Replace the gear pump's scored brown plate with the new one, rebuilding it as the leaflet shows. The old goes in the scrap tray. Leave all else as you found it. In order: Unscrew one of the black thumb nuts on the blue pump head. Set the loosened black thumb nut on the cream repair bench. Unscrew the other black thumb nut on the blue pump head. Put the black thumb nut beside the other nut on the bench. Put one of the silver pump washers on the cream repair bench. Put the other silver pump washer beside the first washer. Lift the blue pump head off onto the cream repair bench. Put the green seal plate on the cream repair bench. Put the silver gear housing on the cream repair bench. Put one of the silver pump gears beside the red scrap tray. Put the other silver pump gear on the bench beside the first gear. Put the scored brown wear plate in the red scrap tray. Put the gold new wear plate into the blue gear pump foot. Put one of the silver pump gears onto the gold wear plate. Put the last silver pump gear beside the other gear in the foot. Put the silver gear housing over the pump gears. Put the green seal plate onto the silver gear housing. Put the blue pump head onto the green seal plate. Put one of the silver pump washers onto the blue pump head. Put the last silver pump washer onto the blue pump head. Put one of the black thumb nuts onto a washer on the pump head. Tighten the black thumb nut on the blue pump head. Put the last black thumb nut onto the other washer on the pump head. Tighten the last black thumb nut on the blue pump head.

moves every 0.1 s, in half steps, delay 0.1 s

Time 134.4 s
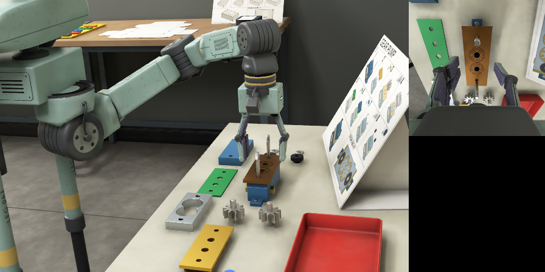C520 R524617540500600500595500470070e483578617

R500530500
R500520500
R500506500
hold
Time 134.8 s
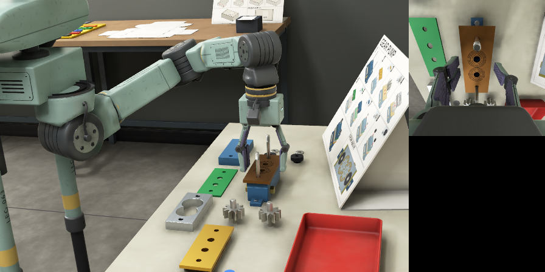C520 R524622540500600500595500470070e483581618

R500498500500500500476
hold
R500500500
hold
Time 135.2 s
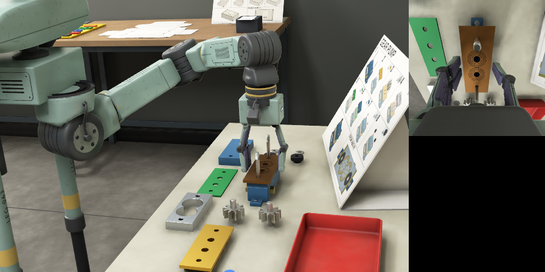C520 R524622540500600500595500470060e483581618

hold
hold
hold
hold
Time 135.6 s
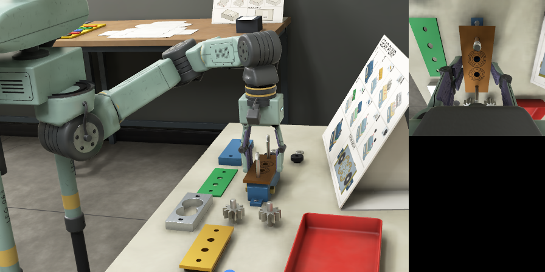C520 R524622540500600500595500470056e483581618

hold
hold
R500482500
R500464500
R500450500
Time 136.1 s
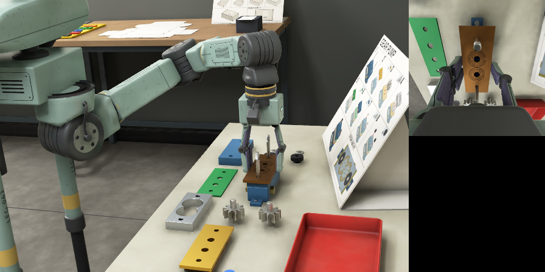C520 R524620540500600500595500470055e483580618

R500446500
R500444500
R500446497
R504442485
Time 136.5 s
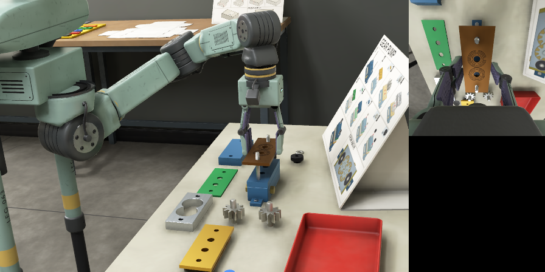C520 R524611540500600500595500470055e483576616

R508440469
R517458438
R524482408
R528498391
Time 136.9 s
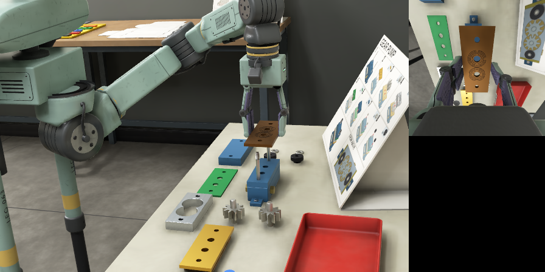C520 R527600531499600500595500470055e489568604

R530500390
R529498394
R529498394
R530498393
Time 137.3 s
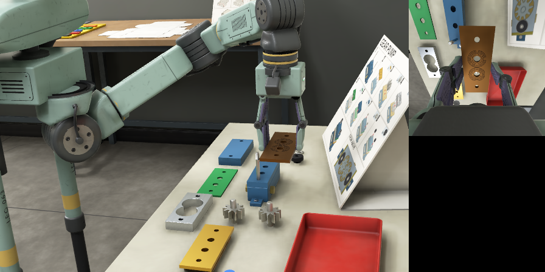C520 R533600508499600500595501470055e497566583

R530498390
R530498390
R529498394500500497500
R529504394
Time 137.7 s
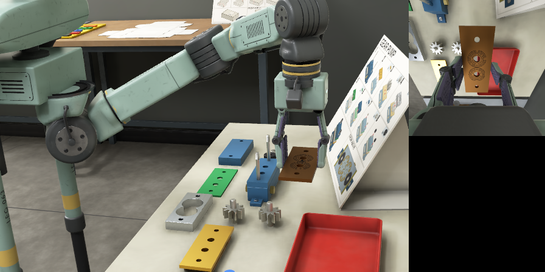C520 R538600488499600500595501470055e501566566

R527512403
R524534418
R519554437
R513576462
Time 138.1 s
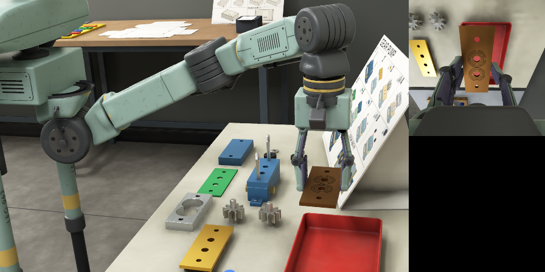C520 R543603468499600500595501469055e501569543

R506582482
R502572497
R502552501
R500526500
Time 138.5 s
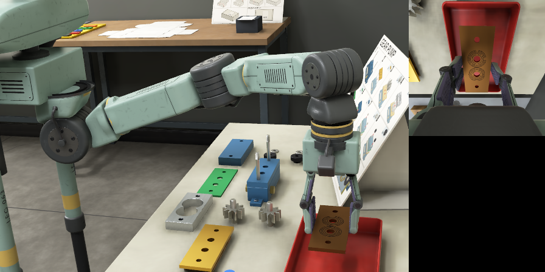C520 R545619463500600500595500470055e503576541

hold
hold
R500496503
R500500503
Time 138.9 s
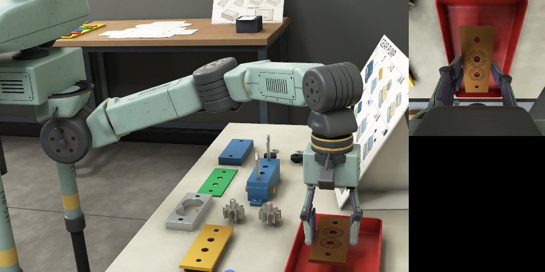C520 R545622463500600500595500470055e504578542

R500514500
R500530500
R500536500
R500532500
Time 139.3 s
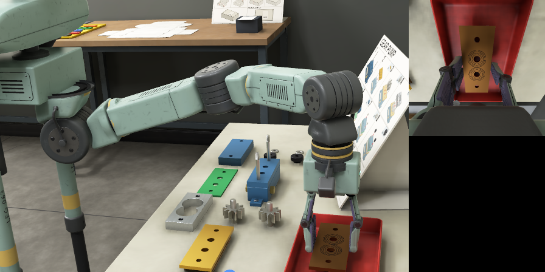C520 R545628463500600500595500470055e505581543

R498524499
R497516500
R499508502
hold
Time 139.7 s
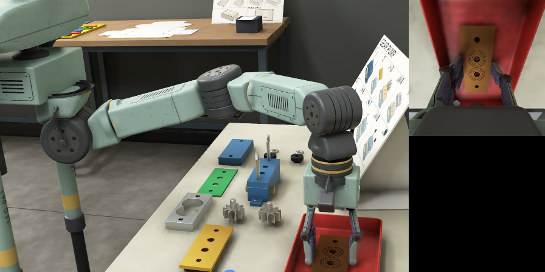C520 R545632463500600500595500469055e506582543

hold
R500500500500500500510
hold
hold
hold
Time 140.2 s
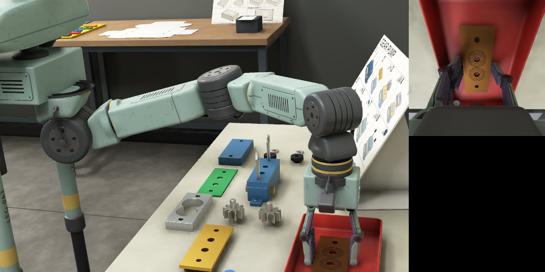C520 R545632463500600500595500470061e506583544

R500496500500500500506
R500480500
R497460500
R488436503
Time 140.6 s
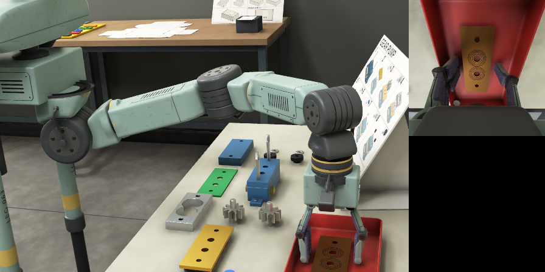C520 R545631463500600500595500470072e505582543

R472422507
R445432514
R420450520
R408476526
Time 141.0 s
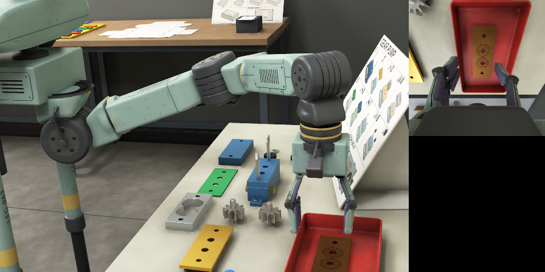C520 R536616465500600500595500470072e503573549

R401492526
R398500526
R397502525
R399502525
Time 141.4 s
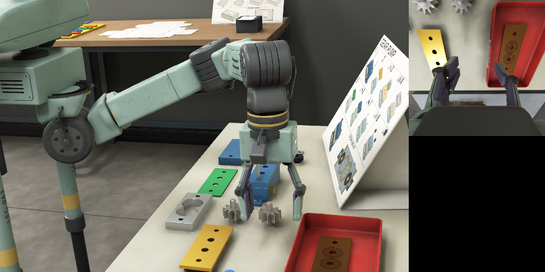C520 R516613471501600500595499470072e502569560

R402506524
R416522522
R432540517
R460546510
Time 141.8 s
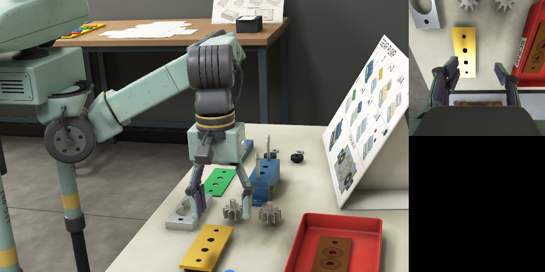C520 R497616476501600500595499470072e502568565

R482542504
R494526501
hold
R500502500
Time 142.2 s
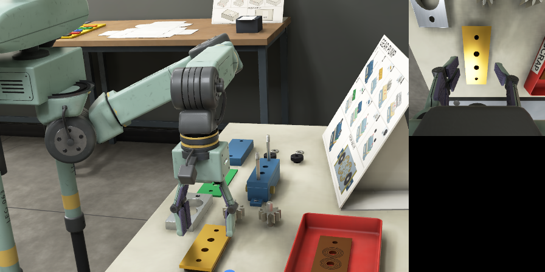C520 R493623476500600500595500470072e503570566

hold
R502502501
R502514501
R499528502
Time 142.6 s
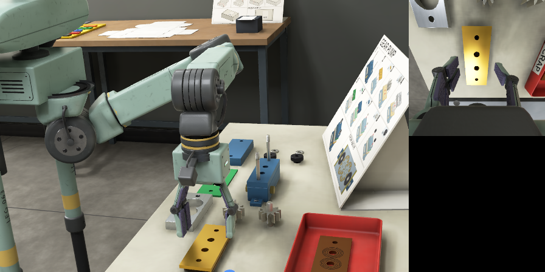C520 R494624476500600500595500470072e503571566

R500534500
R500532500
R500520500
hold
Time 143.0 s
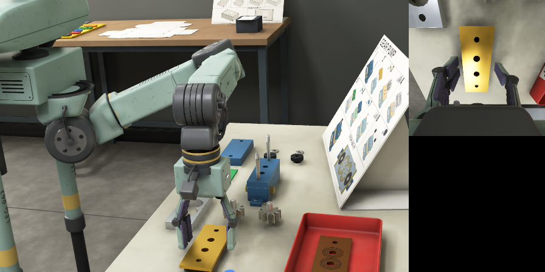C520 R493630477500600500595500470072e504573566

hold
R500500500500500500474
hold
hold
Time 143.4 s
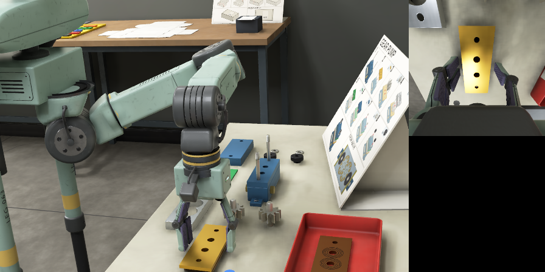C520 R494631477500600500595500470065e504574566

hold
hold
hold
hold
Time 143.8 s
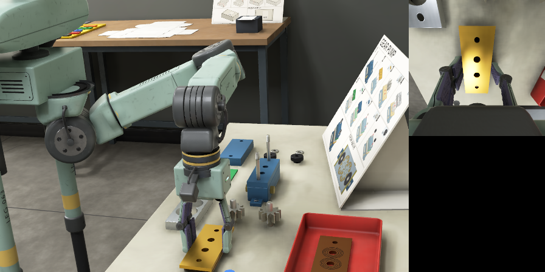C520 R493631477500600500595500469056e504574566

hold
hold
hold
R500478500
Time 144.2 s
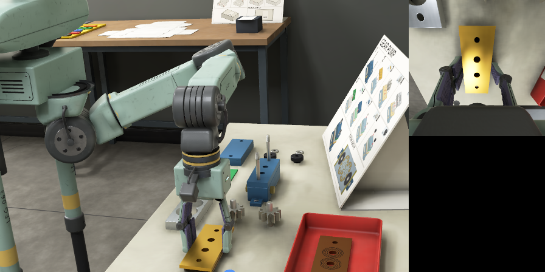C520 R493631477500600500595500470055e504574566

R500454500
R500424500
R499404502
R504394511
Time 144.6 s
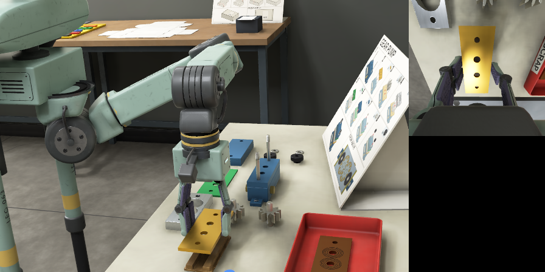C520 R494617477500600500595500470055e502568566

R513398527
R527422555
R537450577
R544476592
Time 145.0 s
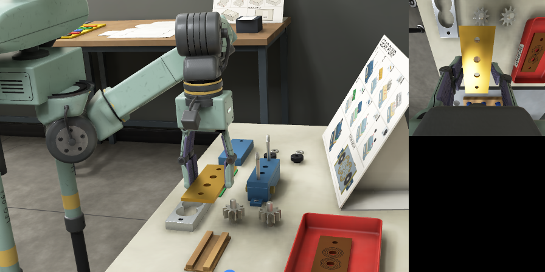C520 R497601485500600500595500469055e499563570

R546492596
R549498599
R548500600
R547498597
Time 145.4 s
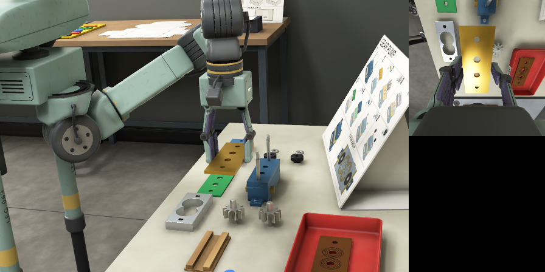C520 R508600508500600500595500469055e495568592

R546498596
R547498597e467512568
R546500599e453492567
R545504593e455494561
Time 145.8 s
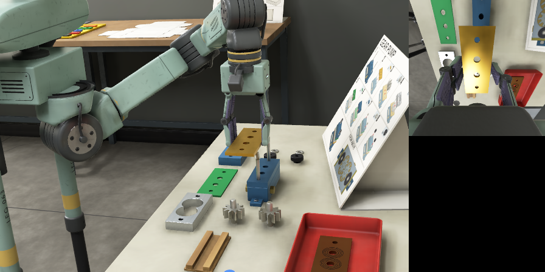C520 R517600525500600500595500469055e490571603

R539510581e467508548
R525524553
R513532527
R502522507
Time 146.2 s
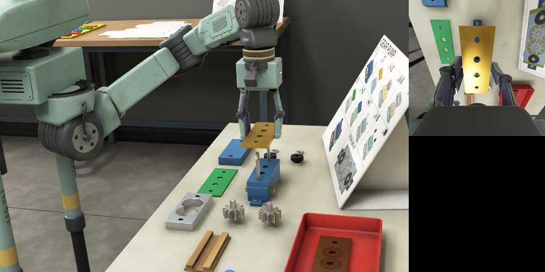C520 R524604540500600500595500470055e483572614

hold
R500498500
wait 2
R500500500
R500502500
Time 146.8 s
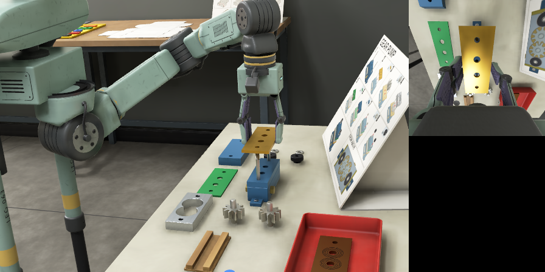C520 R524606540500600500595500470055e483574615

R500506500
R500508500
R500508500
R498508499
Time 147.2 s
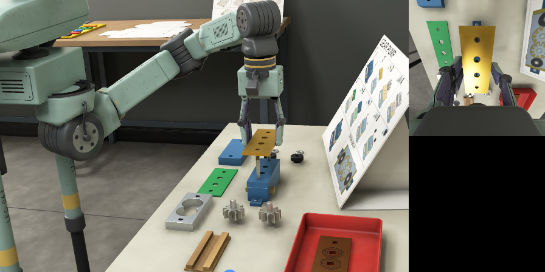C520 R524607540500600500595500470055e483575615

R497510500
R499510502
R502508501e495496504
R500508500e492490504
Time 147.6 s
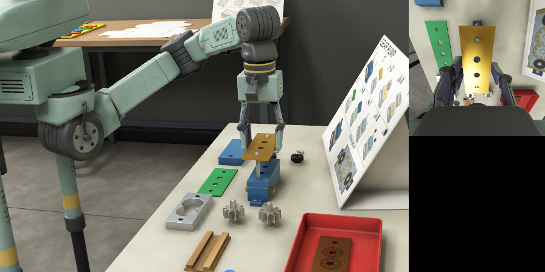C520 R524610540500600500595500470055e483576616

R498508499e490484503
R500508500e490484503
R500508500e493490502
R500508500e498502503
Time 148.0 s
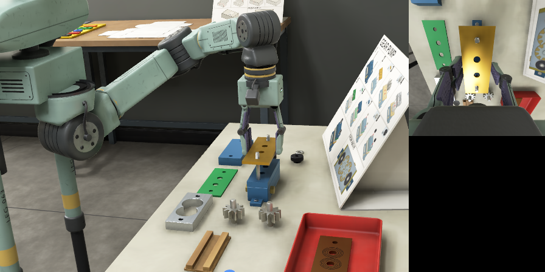C520 R524612540500600500595500469055e482573617

R500508500e498502503
R500508500
R500508500
R500508500
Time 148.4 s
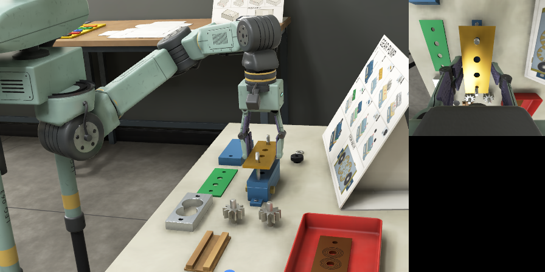C520 R524614540500600500595500470055e481573617

R500510500
R499508502
R499508502
R500508500
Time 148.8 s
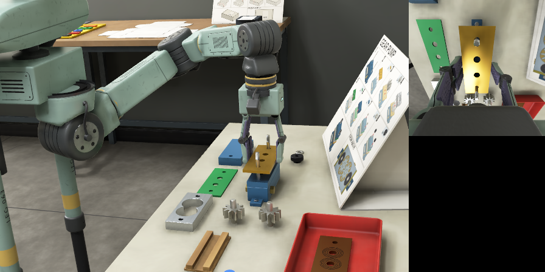C520 R524617540500600500595500470055e481575618

R500508500
R498508499
R498508499
R500510500
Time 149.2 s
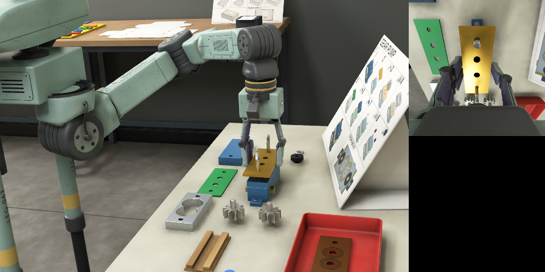C520 R524619540500600500595500470055e481576618

R500508500
R500508500
R500508500
R500508500
